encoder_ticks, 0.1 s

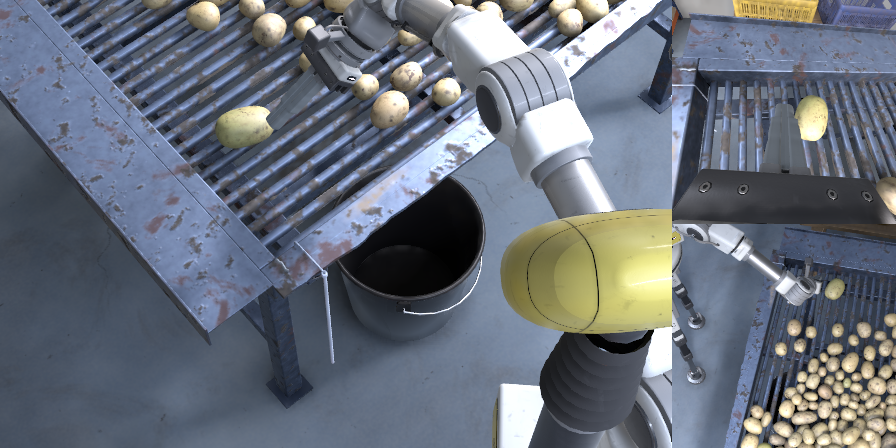R joints -28 72 3 50 51 71 59, 497 482 858, -40 65 -65, 81 58 8, 0. Torso joints 272. Camera -406 273 2154, 49 7 -87, 9 -100 -3
1725,2867,2079,2615,2624,2851,2714,0,272

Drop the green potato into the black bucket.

1725,2868,2079,2613,2628,2844,2721,40,272
